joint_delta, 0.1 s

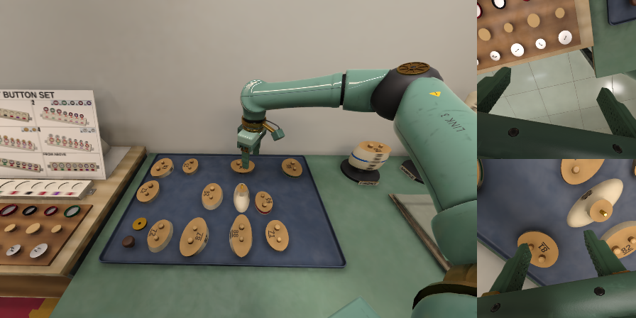R joints 112 39 -113 85 128 -90 32, 563 -248 125, 0 1 -100, -61 79 1, 68. L joints 101 59 -71 88 146 -143 34, 518 386 261, 0 0 -100, -78 -62 0, 110. Torso joints 278. Base. Camera 168 -33 521, 69 -29 -67, -39 -92 0

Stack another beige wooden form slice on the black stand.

R474418524488490506479500 B500500500
